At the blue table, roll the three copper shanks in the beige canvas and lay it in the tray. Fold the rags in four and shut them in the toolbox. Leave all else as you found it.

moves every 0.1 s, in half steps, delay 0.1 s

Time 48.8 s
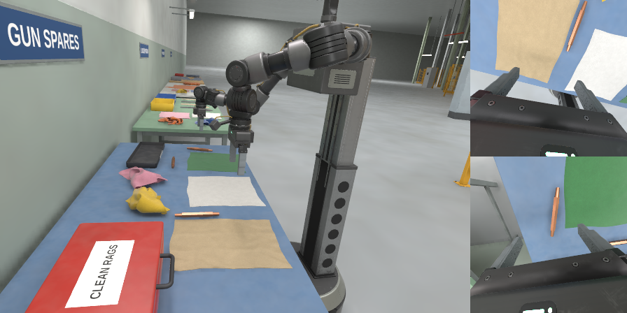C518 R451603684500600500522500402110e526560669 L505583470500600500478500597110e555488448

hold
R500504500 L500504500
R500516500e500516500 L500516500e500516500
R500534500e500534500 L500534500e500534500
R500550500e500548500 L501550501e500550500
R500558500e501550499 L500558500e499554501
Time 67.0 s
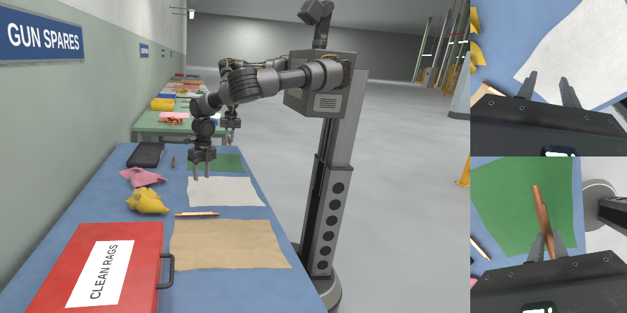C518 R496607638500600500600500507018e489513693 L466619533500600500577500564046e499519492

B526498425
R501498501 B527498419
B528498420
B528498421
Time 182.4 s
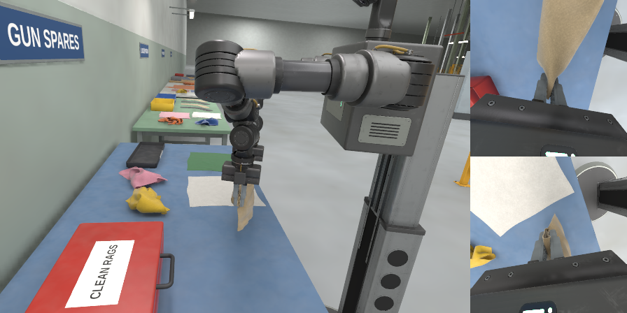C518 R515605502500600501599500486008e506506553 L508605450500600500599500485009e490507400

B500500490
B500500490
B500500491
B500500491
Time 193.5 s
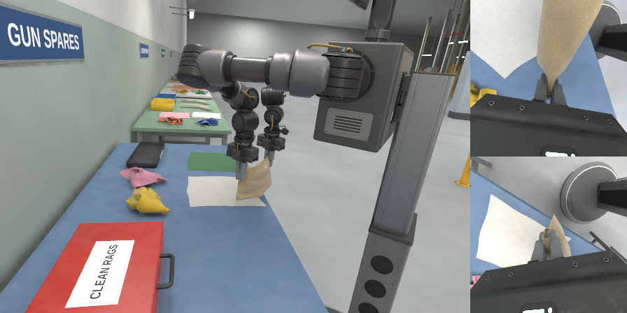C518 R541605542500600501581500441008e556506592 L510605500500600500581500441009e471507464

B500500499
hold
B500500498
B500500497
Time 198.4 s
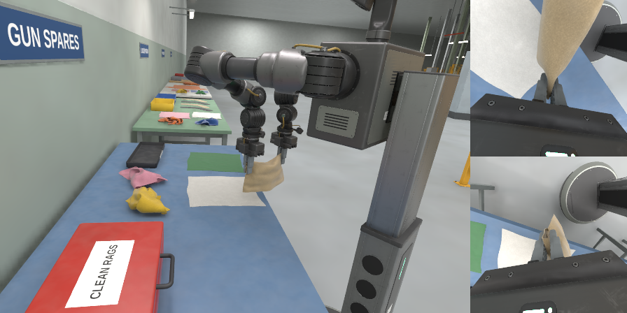C518 R556605554500600501568500426008e581506600 L518605519500600500567500426009e473507491

B500500496
B500500496
B500500495
B500500494
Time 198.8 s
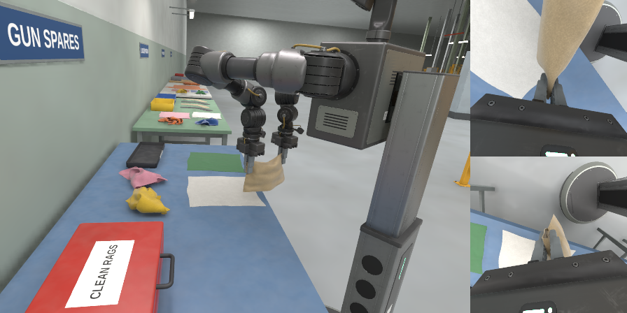C518 R557605555500600501567500426008e583506600 L518605520500600500566500425009e473507492

B500500493
B500500493
B500500493
B500500493
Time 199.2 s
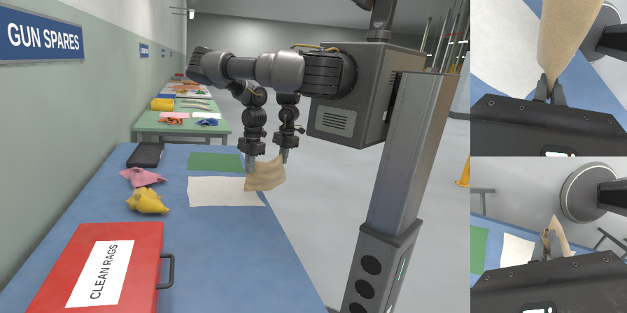C518 R559605556500600501565500424008e585506601 L519605521500600500565500424009e473507495

B500500492
B500500492
B500500492
B500500491
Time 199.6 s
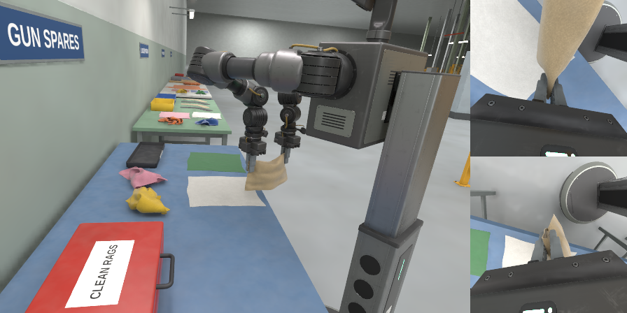C518 R561605557500600501564500423008e588506601 L521605524500600500563500422009e474507498

B500500491
B500500491
B500500491
B500500490
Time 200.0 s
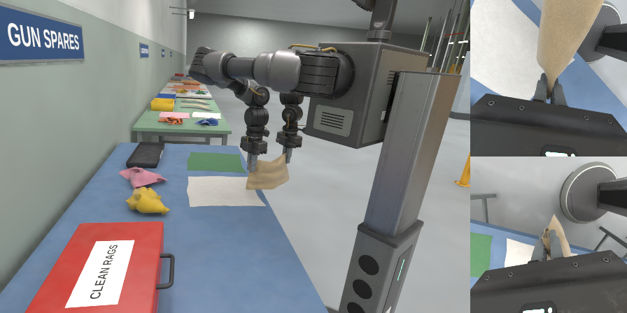C518 R563605558500600501562500421008e592506602 L522605526500600500561500421009e475507502

B500500490
B500500491
B500500491
B500500491
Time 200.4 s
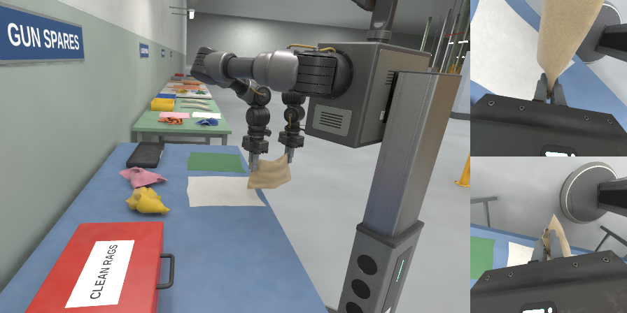C518 R566605560500600501559500419008e595506602 L524605528500600500559500419009e475507505

B500500491
B500500491
B500500491
B500500491
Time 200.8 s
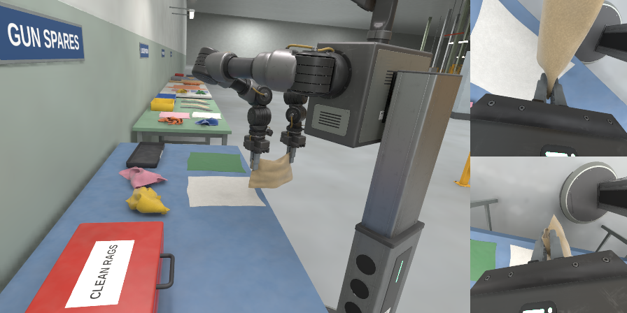C518 R568605561500600501557500418008e599506603 L525605530500600500557500418009e476507509

B500500492
B500500492
B500500493
B500500493
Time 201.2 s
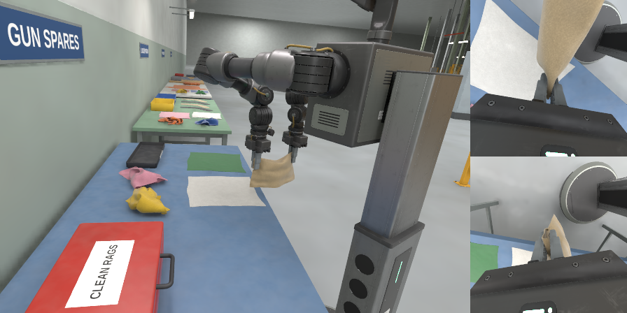C518 R570605562500600501555500417008e602506603 L526605532500600500555500417009e477507512

B500500494
B500500494
B500500495
B500500495
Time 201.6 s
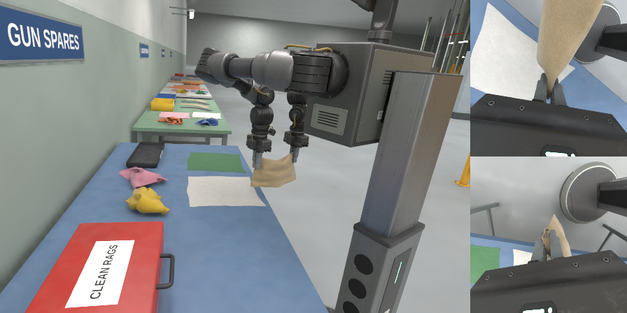C518 R572605562500600501554500416008e604506603 L527605534500600500553500415009e478507514

B500500495
B500500496
B500500497
B500500498
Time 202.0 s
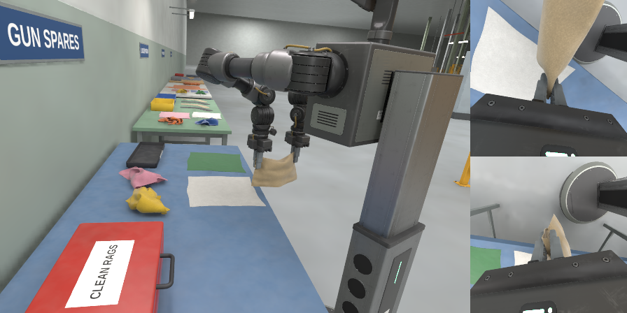C518 R573605563500600501553500415008e606506603 L528605535500600500553500415009e479507516

B500500498
hold
hold
hold
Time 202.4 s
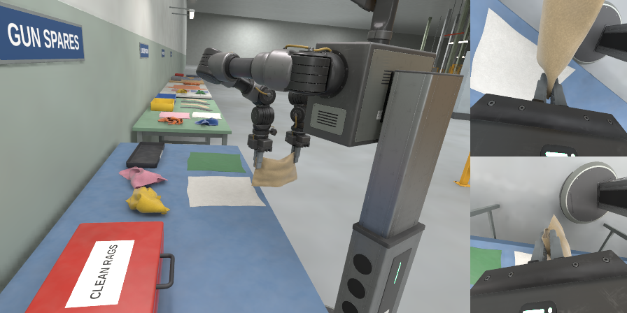C518 R573605563500600501553500415008e606506603 L528605535500600500552500415009e479507516

B500500499
hold
B500500498
B500500497
B500500496
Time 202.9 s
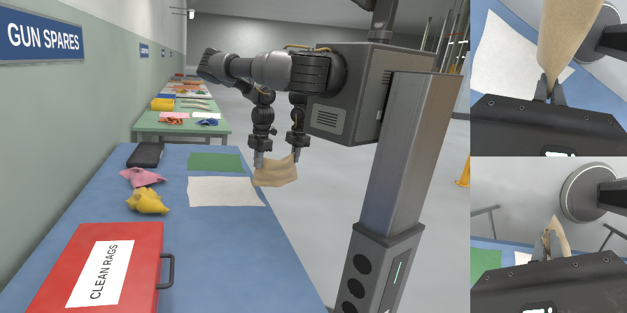C518 R574605563500600501552500415008e607506603 L529605535500600500552500414009e479507517

B500500496
B500500495
B500500494
B500500494
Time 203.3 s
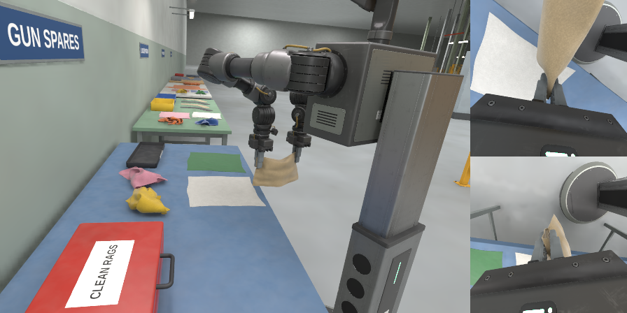C518 R575605563500600501551500414008e609506603 L530605536500600500551500414009e480507519

B500500494
B500500494
B500500493
B500500492
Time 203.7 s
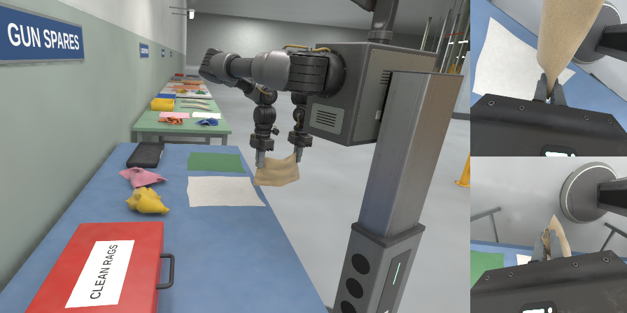C518 R576605564500600501550500413008e611506603 L531605538500600500549500413009e481507521

B500500492
B500500492
B500500492
B500500491
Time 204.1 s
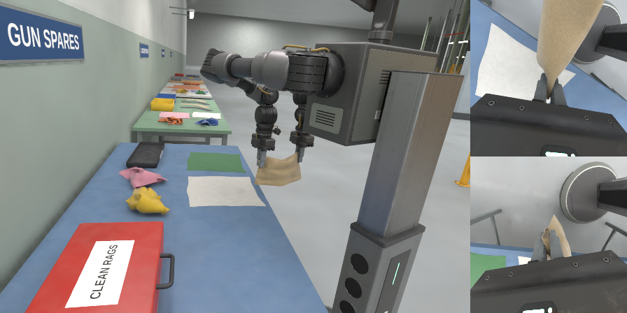C518 R579605565500600501548500412008e614506603 L532605540500600500547500412009e482507524

B500500491
B500500490
B500500490
B500500490
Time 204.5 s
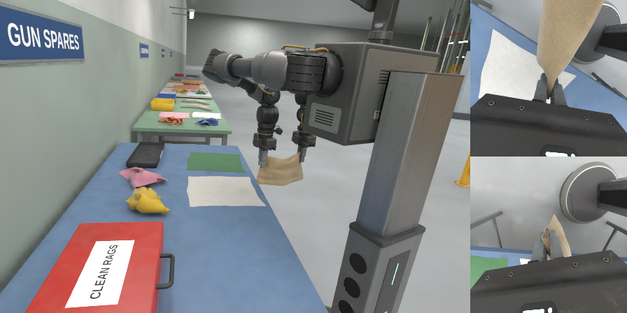C518 R581605566500600501545500411008e618506603 L534605542500600500545500410009e483507528

B500500491
B500500491
B500500491
B500500491
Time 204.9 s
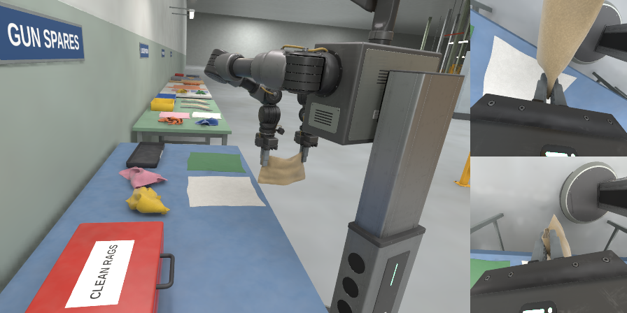C518 R584605566500600501543500410008e621506603 L536605544500600500542500409009e485507531

B500500491
B500500491
B500500491
B500500492
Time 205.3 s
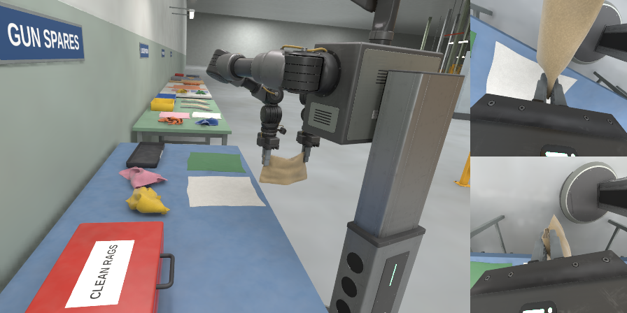C518 R587605567500600501540500408008e625506602 L538605546500600500539500408009e487507534

B500500492
B500500492
B500500492
B500500493
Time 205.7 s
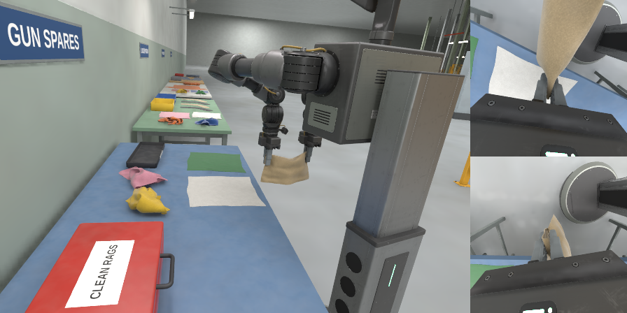C518 R589605567500600501538500408008e628506602 L540605547500600500538500407009e488507537

B500500494
B500500495
B500500495
B500500495
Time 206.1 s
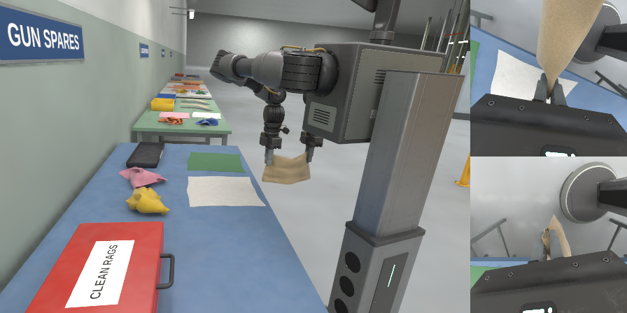C518 R590605568500600501537500407008e630506602 L541605548500600500536500407009e489507539

B500500496
B500500496
hold
B500500498
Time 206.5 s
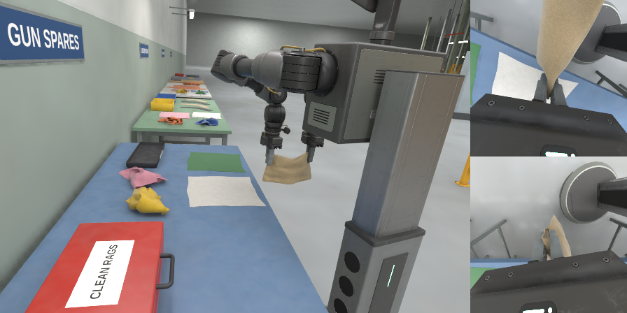C518 R591605568500600501536500407008e631506601 L542605549500600500535500406009e490507540

B500500499
hold
hold
B500500499
hold
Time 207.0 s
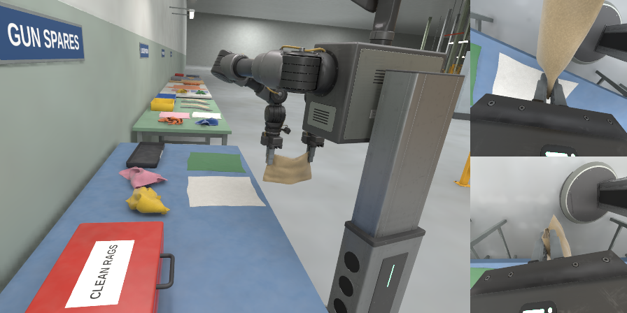C518 R592605568500600501535500406008e632506601 L542605549500600500535500406009e490507541

B500500497
B500500497
B500500496
B500500495
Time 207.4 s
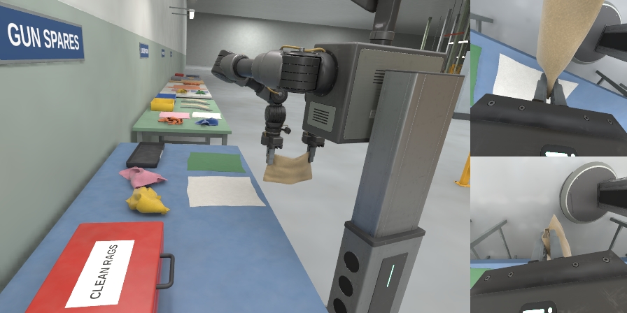C518 R592605568500600501535500406008e633506601 L543605550500600500534500406009e491507541

B500500494
B500500493
B500500493
B500500493
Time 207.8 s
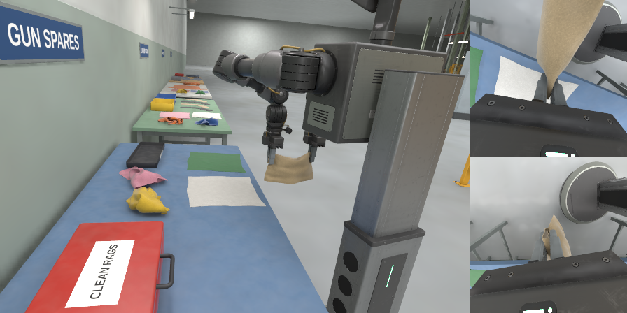C518 R594605568501600501533500406008e635506601 L544605551500600500533500405009e492507544

B500500493
B500500492
B500500491
B500500491
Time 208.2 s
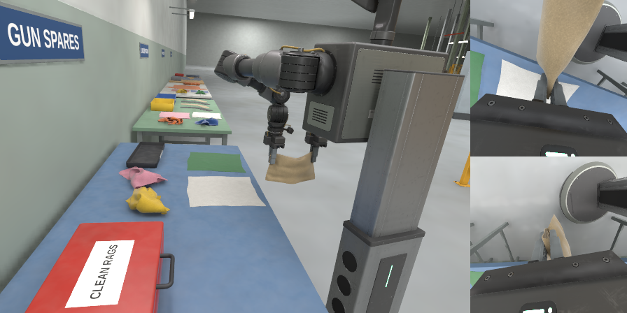C518 R596605569501600501531500405008e638506600 L546605553500600500530500405009e494507546

B500500491
B500500491
B500500491
B500500491
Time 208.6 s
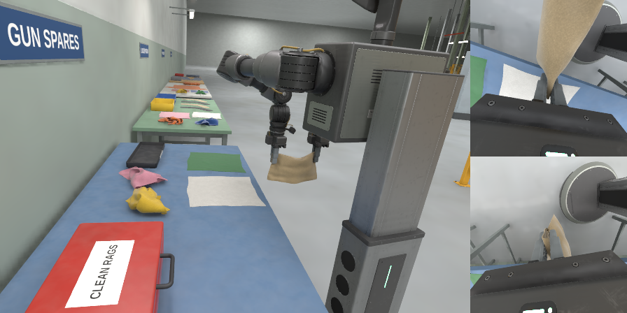C518 R599605569501600501528500404008e642506599 L548605554500600500528500404009e496507549

B500500491
B500500491
B500500491
B500500492
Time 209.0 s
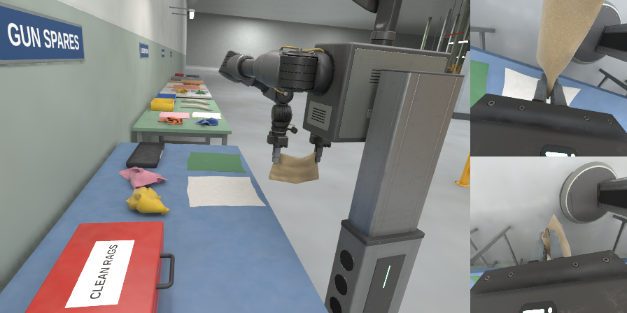C518 R602605569501600500526500403008e645506598 L551605556500600500525500403009e498507552

B500500492
B500500493
B500500493
B500500494
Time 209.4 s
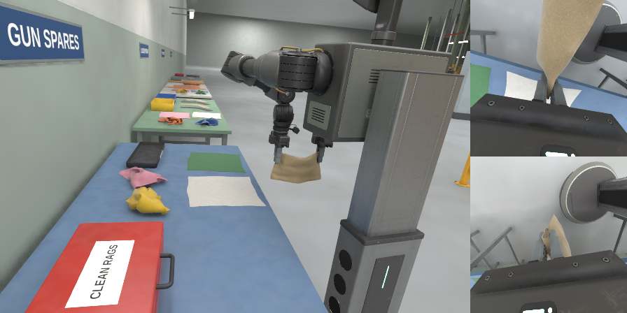C518 R604605570501600500524500403008e648506598 L553605557500600500523500403009e500507555

B500500495
B500500496
B500500497
B500500497
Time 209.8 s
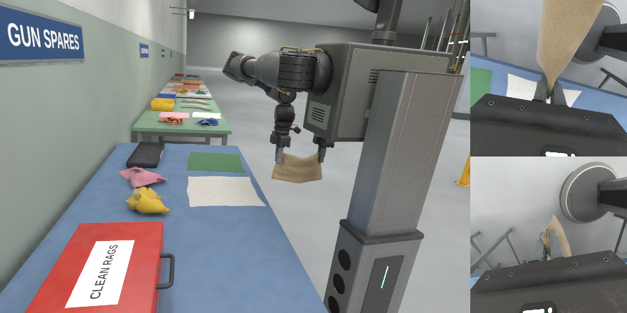C518 R605605570501600500523500403008e649506597 L554605558500600500522500402009e501507556

hold
hold
B503500500
B510500500
